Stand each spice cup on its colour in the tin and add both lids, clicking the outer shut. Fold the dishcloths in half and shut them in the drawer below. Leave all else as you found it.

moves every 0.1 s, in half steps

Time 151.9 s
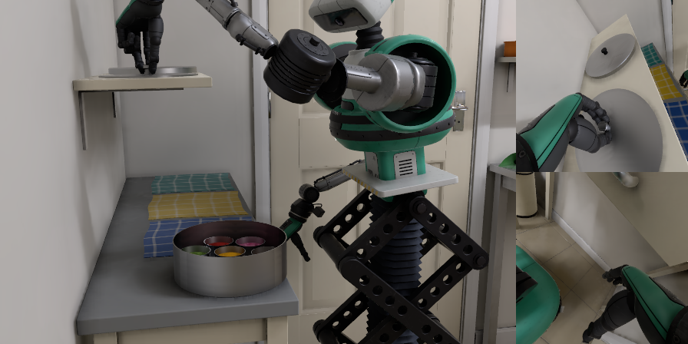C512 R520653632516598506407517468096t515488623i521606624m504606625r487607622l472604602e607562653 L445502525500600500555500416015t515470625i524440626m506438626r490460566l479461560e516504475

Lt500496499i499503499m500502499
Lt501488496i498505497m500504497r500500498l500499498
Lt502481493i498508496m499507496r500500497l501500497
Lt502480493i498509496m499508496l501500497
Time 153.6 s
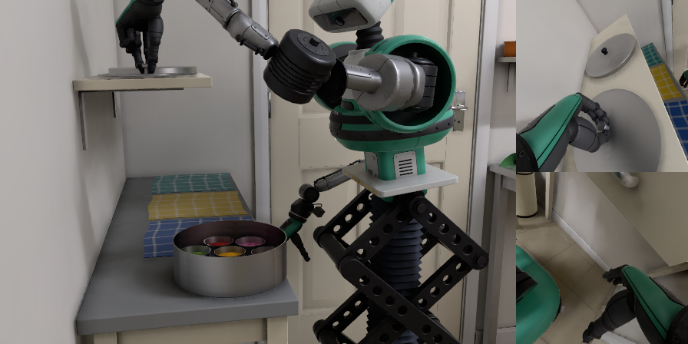C512 R520653631516598506407517468096t515488623i521606624m504606625r487607622l472604602e607562653 L445502525500600500555500416009t515466624i523442625m506441625r490459557l478459551e516504475

L500488500
L502482501
L502478501
L500474500
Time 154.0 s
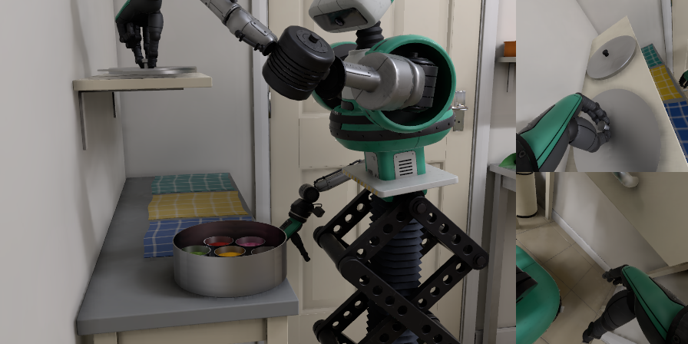C512 R520653631516598506407517468096t515488623i521606624m504606625r487607622l472604602e607562653 L445499525500600500555500416009t515466624i523442625m506441625r490458556l478458551e516502477

L500474500t502486496i499508497m500505498r499499499
L500478500t503484495i499509497m500506497
L500484500t503483494i498510496m500507497
L500492500
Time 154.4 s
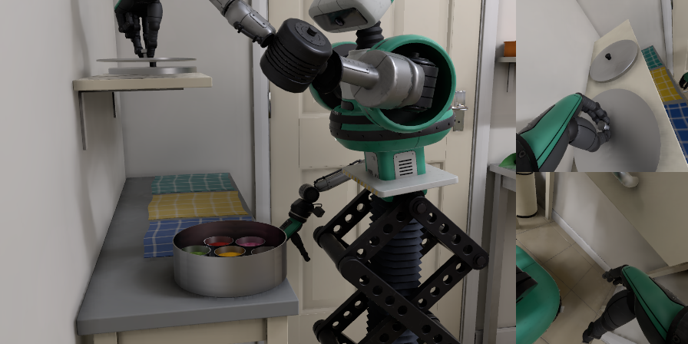C512 R520653632516598506407517468096t515488623i521606624m504606625r487607622l472604602e607562653 L445495525500600500555500416009t515466624i524442625m506441625r489457556l478458550e515500478

Lt503482494i497511496m500509496
hold
hold
L514496487
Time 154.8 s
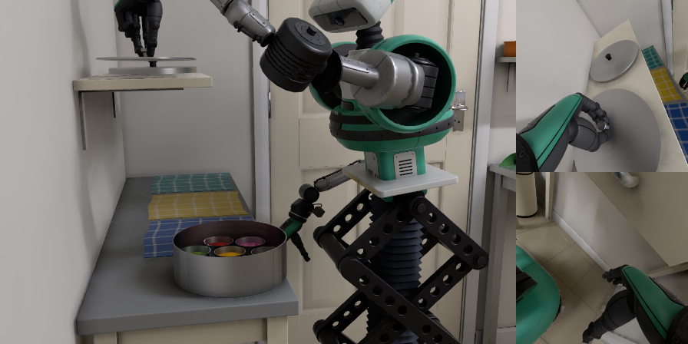C512 R520653631516598506407517468096t515488623i521606624m504606625r487607622l472604602e607562653 L445495525500600500555500416009t515466624i524442625m506441625r489457556l478458550e515499479

L530492472
L546490454501498498500
L559490442
L563492438
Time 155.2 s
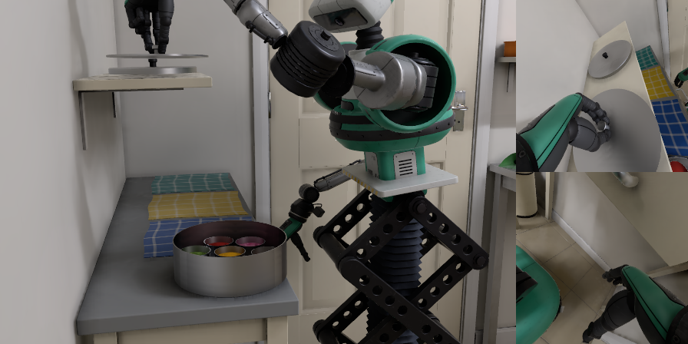C512 R520653632516598506407517468096t515488623i521606624m504606625r487607622l472604602e607562653 L454493516500600500556500417009t515466624i524443625m506441625r489457556l478458550e521502471

L563494438
L563496438e554510451
L564496436
L564496436
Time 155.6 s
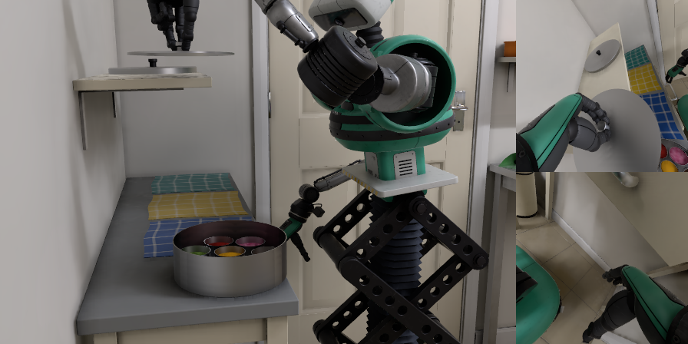C512 R520653631516598506407517468096t515488623i521606624m504606625r487607622l472604602e607562653 L467493503500600500556500417009t515466624i524443625m506441625r489457556l478458550e531504461

L565498434
L568502429
L570504424
L574506421
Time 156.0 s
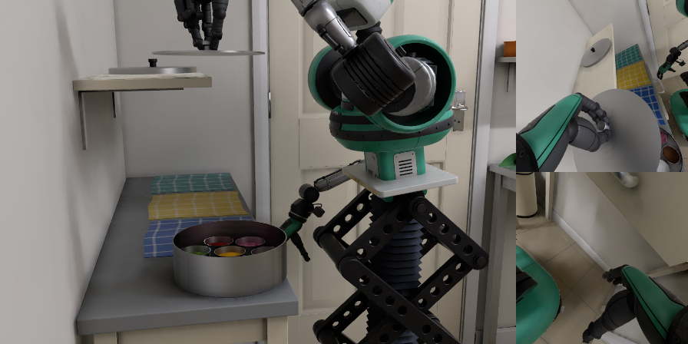C512 R520653632516598506407517468096t515488623i521606624m504606625r487607622l472604602e607562653 L481493488500600500556500417009t515466624i524443625m506441625r489457556l478458550e544508453

L574510421t501482494i498511496
L568512427
L561516437
L547518452
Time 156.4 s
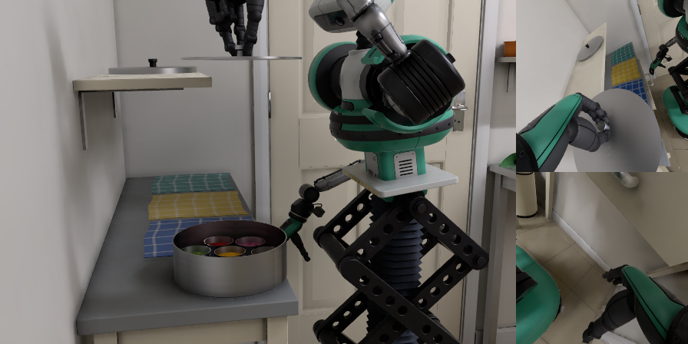C512 R520652631516598506407517468096t515488623i521606624m504606625r487607622l472604602e608562653 L494496474500600500556500417009t515466624i524443625m506441625r489457556l478458550e560510448

L535524466
L524538479
L516558486
L512580490
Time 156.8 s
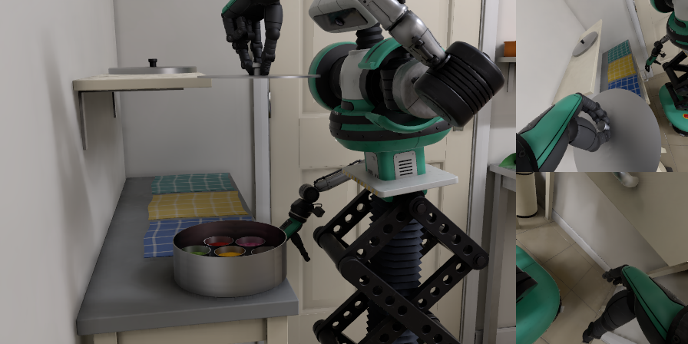C512 R520653632516598506407517468096t515488623i521606624m504606625r487607622l472604602e607562653 L501503468500600500556500417009t515466624i524443625m506441625r489457556l478458550e573511446

L511594492
L509600496
L505600498e562488511
L498596504
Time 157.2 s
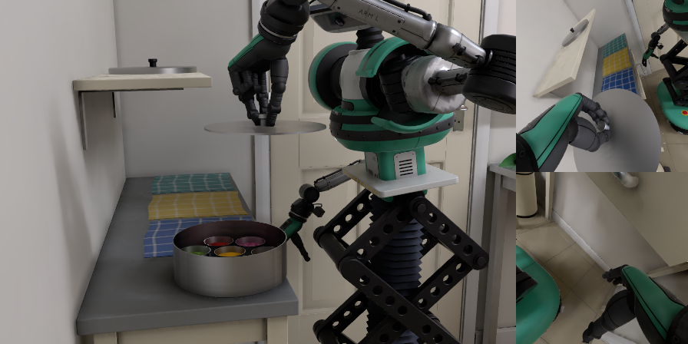C512 R520652632516598506407517468096t515488623i521606624m504606625r487607622l472604602e607562653 L503525466501600500556499417009t515466624i524443625m506441625r489457556l478458550e589508448

L491590509
L483590516
L477588522
L473584527
